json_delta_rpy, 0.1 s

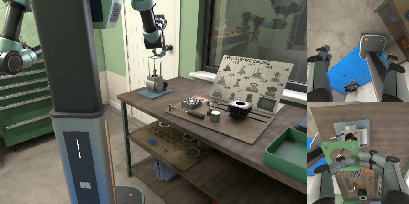R 620 -285 266, -1 0 -100, 72 -69 -1, 7, tips 0 -15 130, 12 9 131, -12 9 131. L 275 260 173, 0 0 -100, 0 -100 0, 126, tips 0 75 145, 12 -74 147, -12 -74 147. Base. Camera -808 -372 540, 91 9 -40, 9 -100 -2

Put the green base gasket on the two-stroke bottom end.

{"right": {"position": {"x": 4.2, "y": 2.6, "z": -4.1}, "rotation": {"roll": 0.3, "pitch": 0.1, "yaw": 0.3}, "grip": 0.00}}
